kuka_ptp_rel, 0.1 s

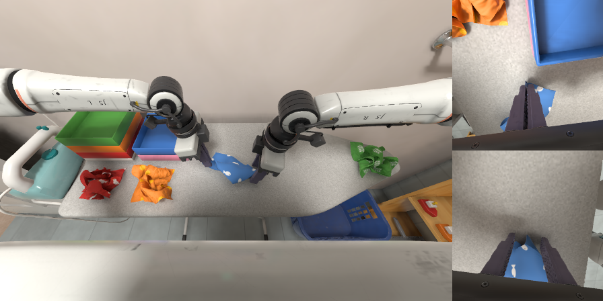R joints 93 38 -104 122 -95 71 6, 367 -95 900, 3 13 -99, -98 22 0, 50. L joints 93 34 -103 112 -89 67 -13, 400 62 907, 0 -21 -98, 100 0 0, 3. Torso joints 384. Base. Head 0 55. Camera 142 0 1342, 57 0 -82, 0 -100 0

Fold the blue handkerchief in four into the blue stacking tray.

R: GRIP(31.8)
L: GRIP(0.0)
